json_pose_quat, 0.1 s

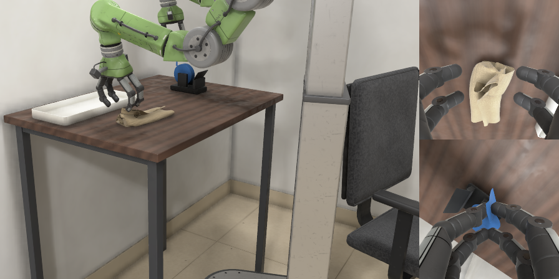R 402 -410 169, -17 -4 -98, 94 28 -18, 0, tips 18 -4 148, 18 10 148, -18 4 148, -18 -7 148. L 442 40 70, -8 -19 -98, 93 -38 0, 61, tips 18 38 139, 18 -39 141, -18 -39 141, -18 40 141. Base. Camera -56 1344 441, 17 -93 -32, -98 -19 3
{"right": {"position": [0.402, -0.410, 0.169], "rotation": [0.057, -0.597, -0.798, 0.068], "gripper": 0.000, "thumb": [0.018, -0.004, 0.148], "index": [0.018, 0.010, 0.148], "middle": [-0.018, 0.004, 0.148], "ring": [-0.018, -0.007, 0.148]}, "left": {"position": [0.442, 0.040, 0.070], "rotation": [0.057, 0.826, 0.554, -0.087], "gripper": 0.061, "thumb": [0.018, 0.038, 0.139], "index": [0.018, -0.039, 0.141], "middle": [-0.018, -0.039, 0.141], "ring": [-0.018, 0.040, 0.141]}, "base": [0.000, 0.000, 0.000]}

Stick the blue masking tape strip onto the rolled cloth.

{"right": {"position": [0.425, -0.369, 0.164], "rotation": [0.041, -0.476, -0.876, 0.064], "thumb": [0.018, 0.009, 0.141], "index": [0.018, -0.008, 0.140], "middle": [-0.018, -0.014, 0.139], "ring": [-0.018, 0.009, 0.140]}, "left": {"position": [0.454, 0.068, 0.072], "rotation": [0.082, 0.824, 0.547, -0.125], "gripper": 0.087, "thumb": [0.018, 0.052, 0.146], "index": [0.018, -0.053, 0.147], "middle": [-0.018, -0.053, 0.147], "ring": [-0.018, 0.053, 0.147]}}
